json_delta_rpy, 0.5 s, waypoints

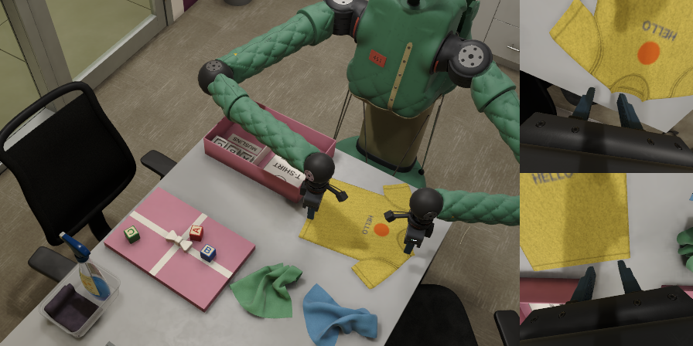R 741 58 852, 0 0 -100, 97 25 0, 41. L 683 358 852, 0 0 -100, -97 -25 0, 41. Base. Camera 1670 473 2324, -51 -34 -79, -56 83 1

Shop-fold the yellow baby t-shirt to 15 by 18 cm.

{"right": {"position": {"x": 2.6, "y": -1.3, "z": -57.0}, "rotation": {"roll": -0.1, "pitch": 0.0, "yaw": -4.2}}, "left": {"position": {"x": 6.4, "y": -13.2, "z": -57.0}, "rotation": {"roll": 0.1, "pitch": 0.1, "yaw": -4.3}}, "base": {"forward": 0.0, "left": 0.2, "turn_left": 0.0}}
